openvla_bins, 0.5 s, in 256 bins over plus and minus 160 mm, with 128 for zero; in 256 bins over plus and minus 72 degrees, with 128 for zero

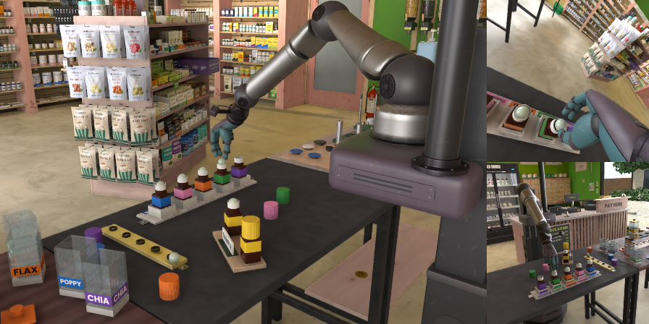R -72 -27 1556, 0 95 31, -61 -25 76, 27, tips 15 26 124, 24 68 126, 6 67 125, -10 42 60, -22 41 55. Base. Camera 582, 0 -95 -30

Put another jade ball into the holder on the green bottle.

128 129 129 128 128 128 41 128 132 128 128 122 127 128 124 128 128 126 132 129 127 131 128 128 128
